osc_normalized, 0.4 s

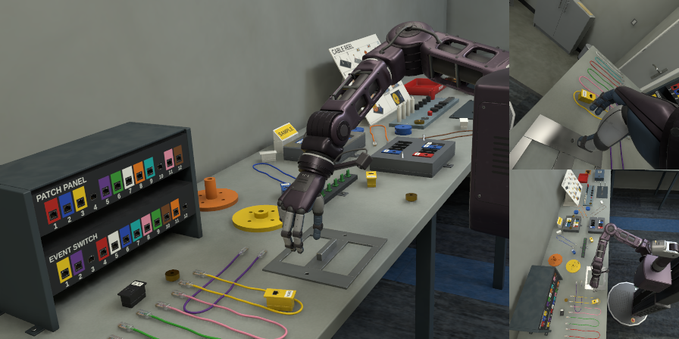R 384 109 80, 0 1 -100, -3 100 1, 46, tips 12 10 105, 20 68 105, 6 68 105, -8 34 55, -18 33 50. Base. Camera -206 834 529, 66 -68 -32, -73 -68 -8

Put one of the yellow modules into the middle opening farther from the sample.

[-0.085, 0.491, -0.119, -0.021, 0.006, 0.554, -0.15, 0.000, 0.000, 0.000, 0.000, 0.000, 0.000, 0.000, 0.000, 0.000, 0.000, 0.000, 0.000, 0.000, 0.000, 0.000, 0.000, 0.000, 0.000]
